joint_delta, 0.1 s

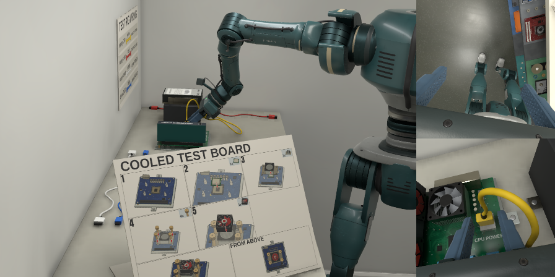R joints 125 84 104 83 130 62 48, -58 -758 51, 31 -64 -71, -89 -45 1, 36. L joints 127 45 -103 120 -61 89 -108, 350 155 353, 0 0 -100, 0 -100 0, 110. Torso joints 491. Base. Camera 1650 239 678, -83 -45 -33, -48 88 3

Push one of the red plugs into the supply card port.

R498497497506502506500500 B500500500
